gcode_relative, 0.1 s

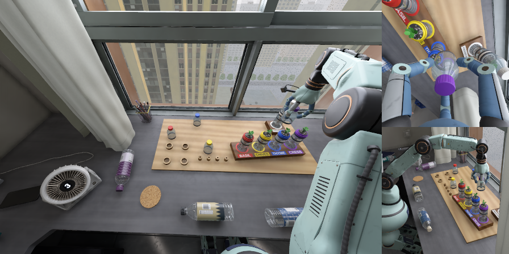R 538 -278 264, 0 0 -100, 58 -81 0, 51, tips 0 -34 147, 29 16 147, -30 17 146. Base. Camera 55 212 691, 67 1 -74, 2 -100 0

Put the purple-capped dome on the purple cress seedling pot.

G91 G1 X-6.1 Y-22.0 Z1.5 A0.0 B0.0 C0.0 S36.2
